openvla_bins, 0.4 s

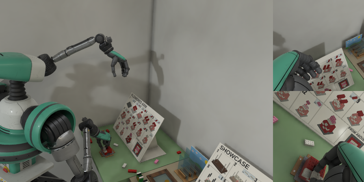R -198 341 1329, -3 91 41, 88 -17 44, 4, tips 15 33 125, 16 59 126, 7 45 62, -10 42 56, -22 42 51. L -91 -91 1203, 2 100 4, -91 3 -42, 45, tips 15 -17 124, 21 -77 125, 4 -77 125, -13 -77 122, -28 -80 109. Base. Camera 878, 3 -92 -38

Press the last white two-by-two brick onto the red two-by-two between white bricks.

131 127 129 128 128 128 13 127 117 131 126 139 131 128 128 128 128 128 128 128 128 128 128 128 128 128 128 128 120 128 128 128 128 128 128 128 128 128 128 128 128 128 128 128 128 128 128
